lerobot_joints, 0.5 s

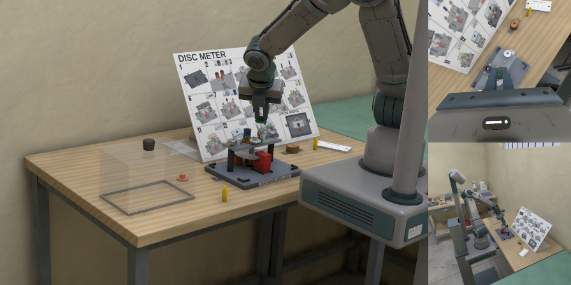R joints -107 35 -78 132 3 35 83, 390 147 170, 34 -42 -84, -79 -62 -1, 12. Torso joints 556. Base. Camera -815 1323 631, 73 -61 -31, -63 -78 5
{"j1.pos": -106.9, "j2.pos": 35.0, "j3.pos": -77.7, "j4.pos": 132.4, "j5.pos": 3.1, "j6.pos": 35.3, "j7.pos": 82.7, "grip.pos": 11, "t1.pos": 556.4, "forward.pos": 0.0, "left.pos": 0.0, "turn_left.pos": 0.0}

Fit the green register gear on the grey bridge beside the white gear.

{"j1.pos": -103.6, "j2.pos": 37.0, "j3.pos": -73.1, "j4.pos": 134.0, "j5.pos": 5.3, "j6.pos": 31.6, "j7.pos": 83.0, "grip.pos": 9, "t1.pos": 556.5, "forward.pos": 0.0, "left.pos": 0.0, "turn_left.pos": 0.0}
